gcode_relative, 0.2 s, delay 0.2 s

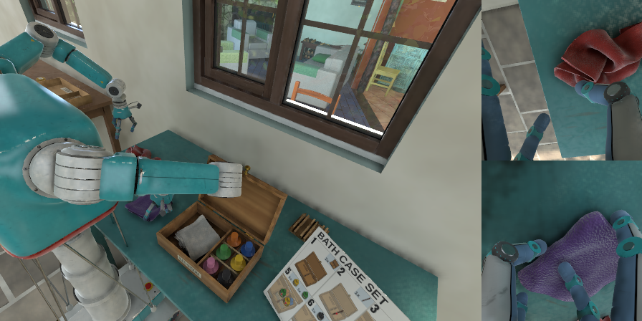R 291 -101 33, -3 30 -95, -11 95 30, 21, tips 0 -31 123, 73 0 123, 0 4 121, -73 0 123. L 446 327 154, 0 1 -100, 58 -82 -1, 45, tips 0 29 123, 95 0 110, 0 -29 123, -96 0 108. Base. Camera -80 -699 811, 67 42 -61, 59 -80 10

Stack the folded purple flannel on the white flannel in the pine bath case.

T1 G91 G1 X0.2 Y-0.2 Z-4.0 A0.0 B0.0 C0.0 S20.9
T2 G91 G1 X0.0 Y0.0 Z0.0 A0.0 B0.0 C0.0 S44.9
